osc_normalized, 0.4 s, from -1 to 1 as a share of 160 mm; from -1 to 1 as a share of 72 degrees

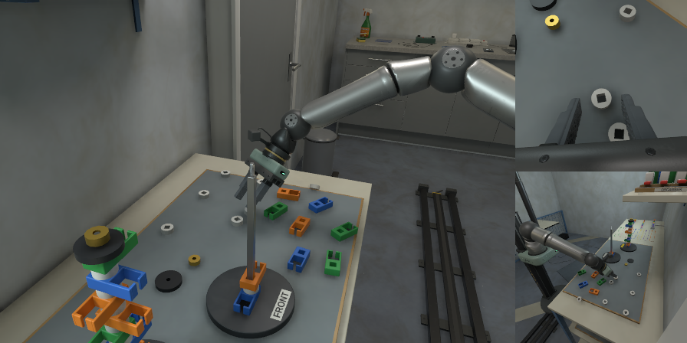R 767 -8 74, 40 50 -76, 78 -62 0, 46. Base. Camera 496 734 566, 27 -84 -46, -95 -32 2

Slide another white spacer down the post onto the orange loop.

[0.047, 0.070, -0.110, -0.002, 0.002, -0.004, 0.17, 0.000, 0.000, 0.000]
